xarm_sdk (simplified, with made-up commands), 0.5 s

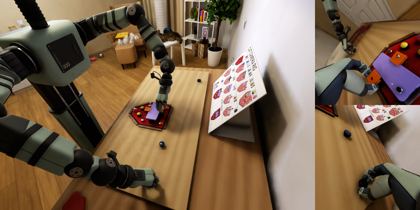R 578 -300 25, -1 1 -100, 87 50 0, 19, tips 12 24 104, 20 56 105, 5 55 105, -8 35 51. L 529 41 82, 0 0 -100, 1 100 0, 25, tips 12 -20 105, 20 -58 105, 6 -57 105, -8 -34 51. Base. Camera 743 -467 590, -32 68 -66, 94 33 -11
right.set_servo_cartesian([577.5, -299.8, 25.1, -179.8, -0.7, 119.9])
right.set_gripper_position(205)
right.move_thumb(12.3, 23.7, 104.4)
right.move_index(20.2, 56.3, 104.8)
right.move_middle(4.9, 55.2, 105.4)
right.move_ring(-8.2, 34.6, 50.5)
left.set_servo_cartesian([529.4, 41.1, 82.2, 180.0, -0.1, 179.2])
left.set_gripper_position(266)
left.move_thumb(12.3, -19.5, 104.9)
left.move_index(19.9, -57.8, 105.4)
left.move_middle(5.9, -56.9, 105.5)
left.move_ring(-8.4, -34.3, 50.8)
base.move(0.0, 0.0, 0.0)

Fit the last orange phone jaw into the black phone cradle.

right.set_servo_cartesian([577.8, -299.8, 24.8, -179.8, -0.7, 119.9])
right.set_gripper_position(40)
right.move_thumb(12.3, 28.5, 103.4)
right.move_index(19.2, 53.4, 104.9)
right.move_middle(4.9, 53.5, 105.1)
right.move_ring(-8.2, 34.7, 50.6)
left.set_servo_cartesian([529.5, 43.1, 82.3, 179.9, -0.1, 179.4])
left.set_gripper_position(107)
left.move_thumb(13.3, -28.3, 102.4)
left.move_index(20.0, -55.0, 104.7)
left.move_middle(4.9, -52.0, 104.3)
left.move_ring(-8.4, -34.8, 52.2)
